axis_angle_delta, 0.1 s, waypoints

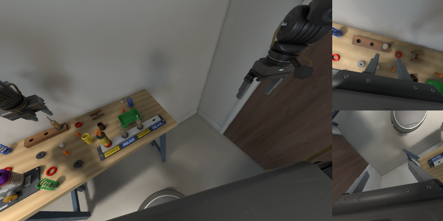R 375 -415 305, 0 0 -100, 0 100 0, 110. L 586 459 168, 35 15 -92, 41 -91 1, 46. Base. Camera 126 -18 584, 64 -16 -75, -23 -97 0

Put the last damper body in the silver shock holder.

right position: 0.0 0.0 0.0
left position: 0.2 1.2 -0.7; rotation: 0.47 -0.65 -0.60 0.4
base: 0.0 0.0 0.0
